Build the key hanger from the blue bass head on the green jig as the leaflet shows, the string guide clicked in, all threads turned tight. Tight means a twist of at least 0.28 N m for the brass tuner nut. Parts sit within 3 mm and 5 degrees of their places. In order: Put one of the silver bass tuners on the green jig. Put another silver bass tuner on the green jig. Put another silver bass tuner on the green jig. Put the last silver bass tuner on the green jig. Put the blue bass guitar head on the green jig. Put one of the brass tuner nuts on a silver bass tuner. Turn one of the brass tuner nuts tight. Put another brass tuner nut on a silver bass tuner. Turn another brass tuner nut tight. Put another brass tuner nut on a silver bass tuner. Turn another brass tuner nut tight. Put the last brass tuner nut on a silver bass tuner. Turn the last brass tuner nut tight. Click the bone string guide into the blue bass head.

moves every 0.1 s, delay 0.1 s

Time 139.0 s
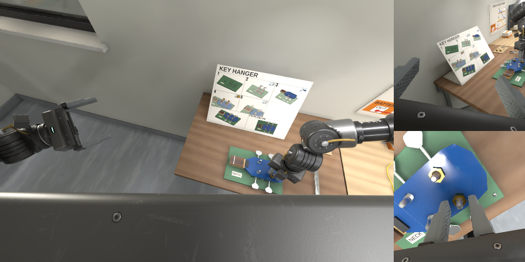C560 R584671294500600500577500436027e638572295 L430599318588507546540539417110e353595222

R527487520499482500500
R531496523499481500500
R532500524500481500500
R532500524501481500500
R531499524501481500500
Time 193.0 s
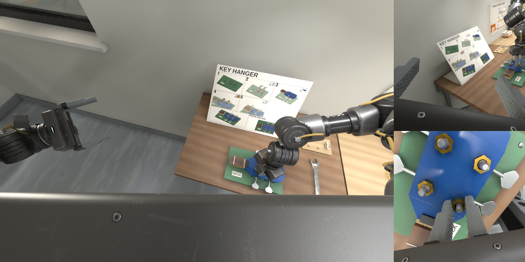C560 R569675298500600500531500405018e624580307 L430599318588507546540539417110e354595222

R500501500500559500500
R500501500500559500500
R500501500500560500500e500501499
R500501500500559500500
R500501500500555500510
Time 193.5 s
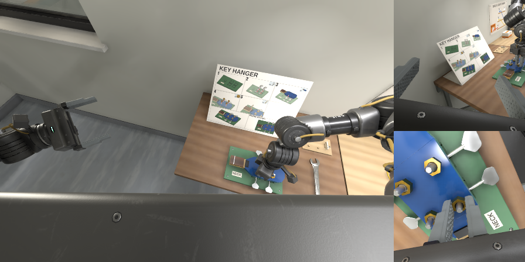C560 R569675298500600500433500425018e625581306 L430599318588507546540539417110e353595222

R500500500500536500509
hold
hold
hold
hold
hold
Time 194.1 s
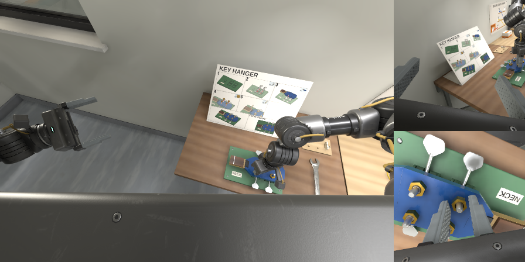C560 R569675298500600500405500469027e625582305 L430599318588507546540539417110e354595222

hold
R500500500500478500500
R500500500500456500500e498497503
R500500500500444500500
R500500500500443500500
R500500500500443500500
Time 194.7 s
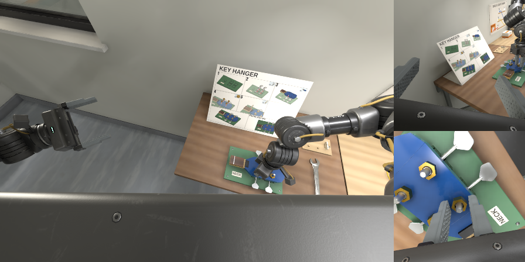C560 R569675298500600500439500421027e624581306 L430599318588507546540539417110e354595222

R500500500500444500500e499498502
R501500500500444500500
R500500500500444500500e499496503
R500500500500444500500
R500500500500444500500
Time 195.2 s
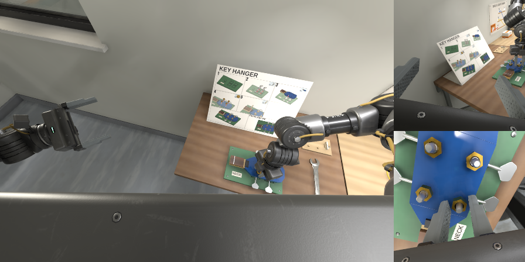C560 R569675298500600500535500406027e624581307 L430599318588507546540539417110e353595222

R500500500500444500500e499497503
R500500500500444500500
R500500500500444501500
R500500499500443500500
R500500500500444500500e497497503
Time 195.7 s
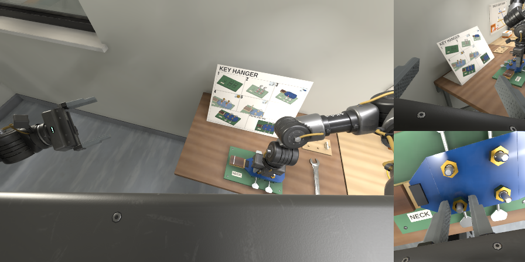C560 R569675298500600500595500470027e624579308 L430599318588507546540539417110e354595222

R500500500500443500500
R500500500500444500500
R500500500500444500500
R500500500500444500500e499496503
R501500500500444500500
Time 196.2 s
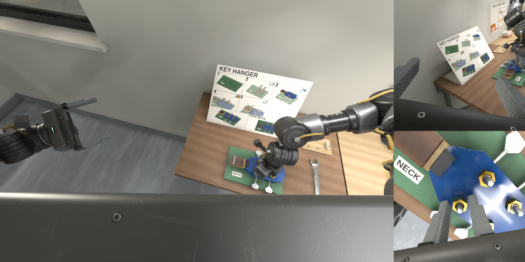C560 R569675298500600500570500572027e623579309 L430599318588507546540539417110e354595222

R500500500500444500500
R500500500499444500500
R500500500499444500500e500496503
R500500500500444500500
R500500499500443501500
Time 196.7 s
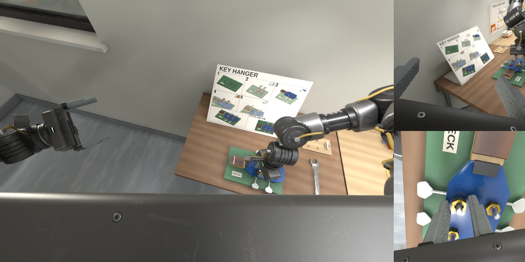C560 R569676298500600500477500597027e622577310 L430599318588507546540539417110e354595222

R500499500500447500500
R501499500500466500500
R500500500
R500500500500498500500e499497502
R500500500500500500473
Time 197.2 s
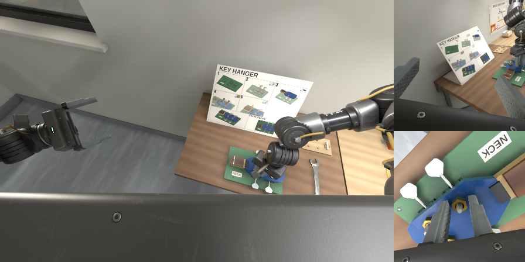C560 R569675298500600500426500567027e622577310 L430599318588507546540539417110e353595222

hold
hold
hold
R500500500500504500500
R500500500500522500500
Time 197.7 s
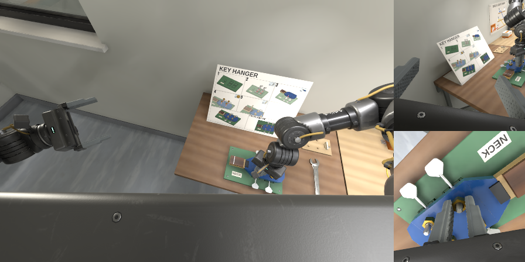C560 R569676298500600500426500567018e622576311 L430599318588507546540539417110e354595222

R500500500500543500500
R500500500500554500500
R500500500500556500500e501501499
R500500500500556500500
R500500500500556500500
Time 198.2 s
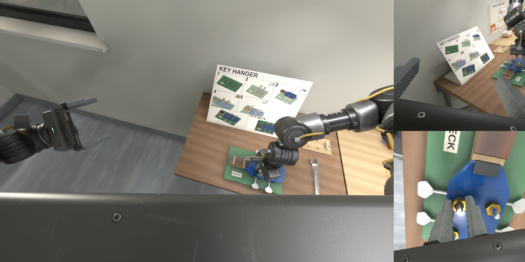C560 R569676298500600500497500600018e622577310 L430599318588507546540539417110e353595222

R500500500500557500500
R500500500500557500500e501502499
R500500500500556500500
R500500500500556500500
R500500500500557500500
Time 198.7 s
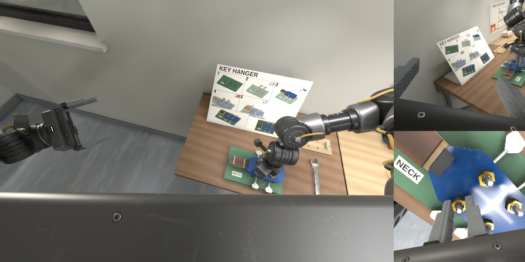C560 R569675298500600500582500557018e623578309 L430599318588507546540539417110e353595222

R500500500500557500500e499501499
R500500500500556500500
R500500500500556500500
R500500500500556499500
R500500500500557500500e500500500
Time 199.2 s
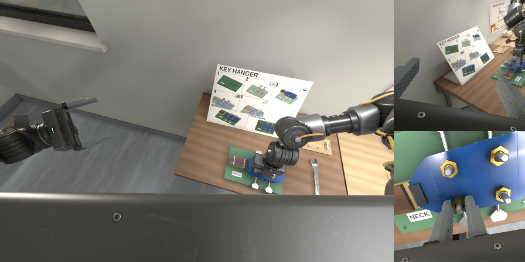C560 R569676298500600500592500460018e624579307 L430599318588507546540539417110e353595222

R500500500500557500500
R500500500500557500500
R500500500500556500500
R500500500500556500500
R500500500500557500500
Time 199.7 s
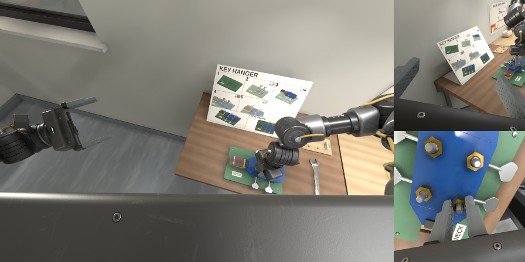C560 R569676298500600500516500401018e624581307 L430599318588507546540539417110e353595222

R500500500500557500500e500500500
R500500500500556500500
R500500500500556500500
R500500500500556500500
R500500500500553500510
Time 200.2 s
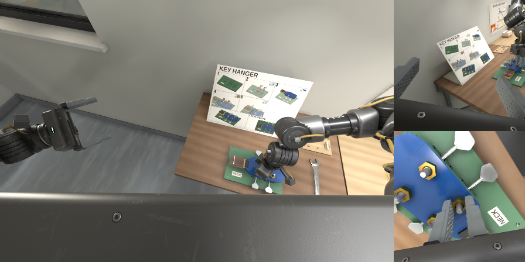C560 R569676298500600500425500434018e625582306 L430599318588507546540539417110e354595222

R500500500500534500509
R500500500500514500500
hold
hold
hold
R500500500500477500500e499496503
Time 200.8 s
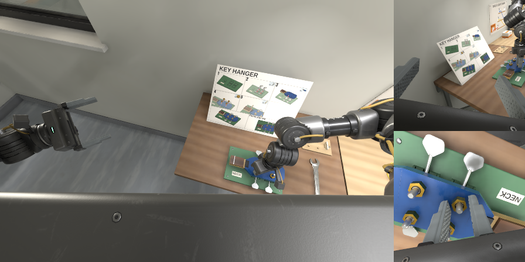C560 R569676298500600500405500469027e625583305 L430599318588507546540539417110e354595222

R500500500500455500500
R500500500500444500500
R500500499500444500500
R500500499500443500500e499497503
R500500500500443500500
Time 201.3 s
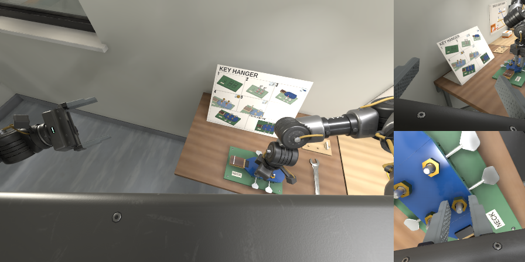C560 R569676298500600500447500415027e625582305 L430599318588507546540539417110e354595222

R500499500500443500500
R500499500500444500500
R501500500500444500500e498496503
R501500500500444500500
R500500500500444500500
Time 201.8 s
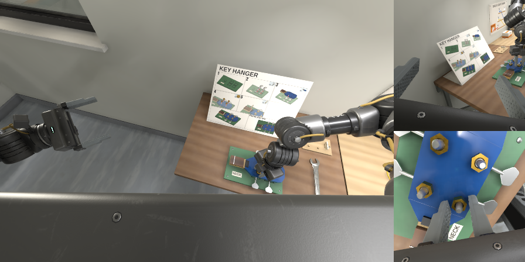C560 R569676298500600500544500410027e624580307 L430599318588507546540539417110e353595222

R499500500500443500500
R500500500500444500500
R500500500500444500500e498496503
R500500500500443500500
R500500500500444500500
